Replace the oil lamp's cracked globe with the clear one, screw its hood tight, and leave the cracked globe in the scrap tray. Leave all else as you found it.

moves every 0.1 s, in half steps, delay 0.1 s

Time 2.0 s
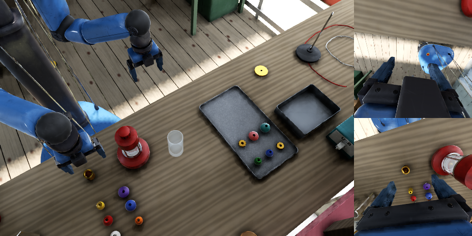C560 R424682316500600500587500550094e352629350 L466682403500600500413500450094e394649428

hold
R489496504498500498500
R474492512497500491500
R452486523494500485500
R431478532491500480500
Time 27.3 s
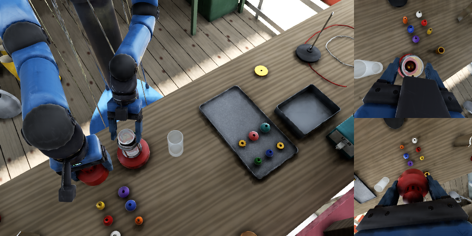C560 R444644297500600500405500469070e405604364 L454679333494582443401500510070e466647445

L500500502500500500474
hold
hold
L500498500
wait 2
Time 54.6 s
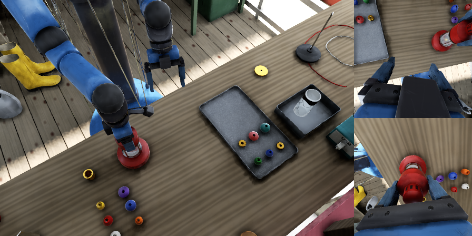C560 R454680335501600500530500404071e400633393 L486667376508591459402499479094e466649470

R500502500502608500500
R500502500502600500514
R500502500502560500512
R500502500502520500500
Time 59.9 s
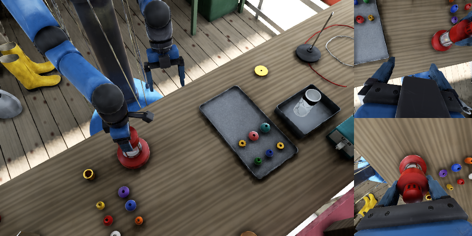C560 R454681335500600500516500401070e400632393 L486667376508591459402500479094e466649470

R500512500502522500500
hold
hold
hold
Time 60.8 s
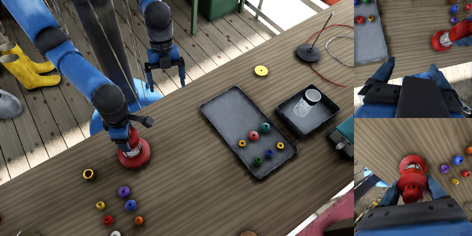C560 R454681335500600500502500400070e400633393 L486667376508591459402499479094e466649470

hold
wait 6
R500500500500500500514
hold
hold
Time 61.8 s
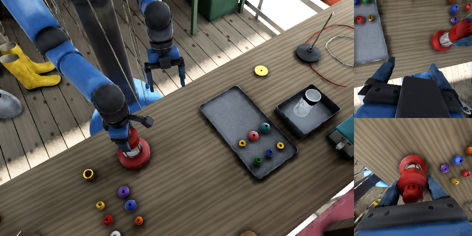C560 R454681335500600500502500400070e400633393 L486667376508591459402499479094e466649470

hold
hold
hold
R500498500500500500510
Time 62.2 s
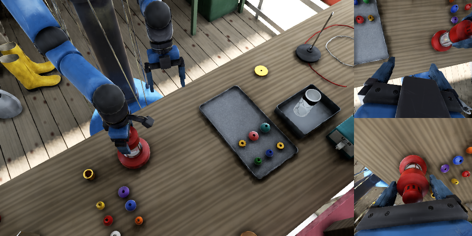C560 R454681335500600500502500400084e400633393 L486667376508591459402499479094e466649470

R498486500500504500500
R498470502
R493448507496502497500
R486432514491502491500
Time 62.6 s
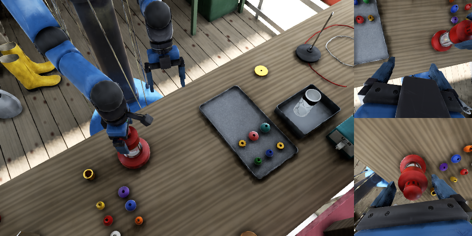C560 R454676335501600500500500400094e400632393 L486667376508591459402499479094e466649470

R474430528482500483500
R464432539475500478500
R461438543473500476500
R466446537477500478500
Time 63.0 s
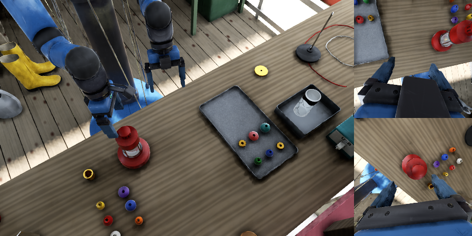C560 R448661341515598484498485401094e393639401 L486668376508591459402499479094e466649470

R476462527484500485500
R485476516489500490500
R495490507495500495500
R500498502
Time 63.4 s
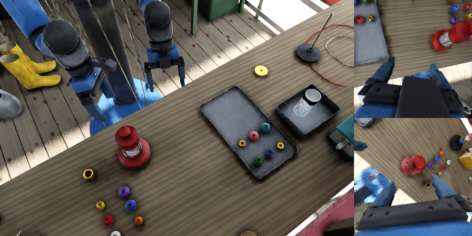C560 R443653347525593473496473404094e384644410 L486667376508591459402499479094e466649470

hold
hold
hold
hold
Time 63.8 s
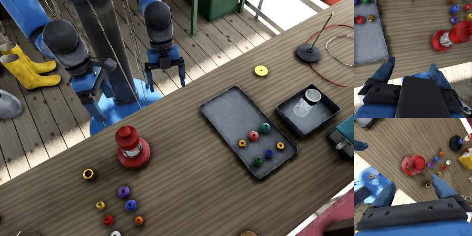C560 R443653347525593473496473404094e384644411 L486667376508591459402499479094e466649470

hold
hold
hold
hold
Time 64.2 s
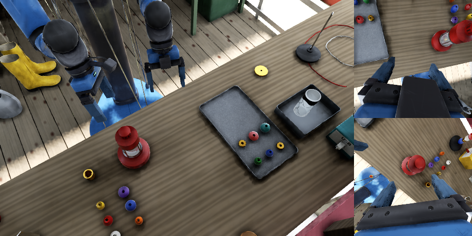C560 R443653347525593473496473404094e384644411 L486667376508591459402499479094e466649470

hold
hold
hold
hold
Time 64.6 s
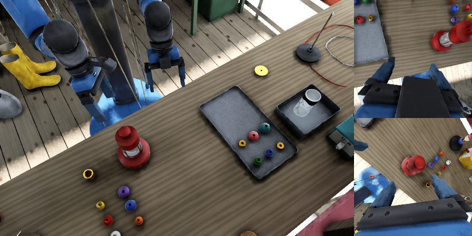C560 R443653347525593473496473404094e384644411 L486667376508591459402499479094e466649470

done
